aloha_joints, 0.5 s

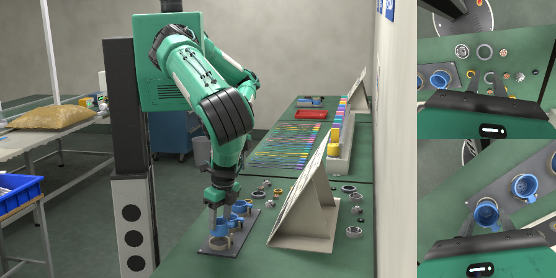R joints 53 67 -124 135 32 -56 -51, 179 -273 85, -12 10 -99, 65 76 0, 55. L joints 50 39 -106 132 -141 83 67, 260 125 116, 0 0 -100, 55 83 0, 30. Torso joints 835. Base. Camera 195 -1530 684, -3 96 -26, 100 2 -5
[0.869, 0.683, -1.847, 2.301, -2.464, 1.456, 1.168, 0.27, 0.927, 1.164, -2.161, 2.356, 0.551, -0.980, -0.899, 0.50, 0.835, 0.000, 0.000, 0.000]

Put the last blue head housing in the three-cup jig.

[0.869, 0.683, -1.847, 2.301, -2.464, 1.456, 1.167, 0.27, 0.876, 1.113, -2.156, 2.273, 0.517, -0.936, -0.877, 0.40, 0.835, 0.000, 0.000, 0.000]
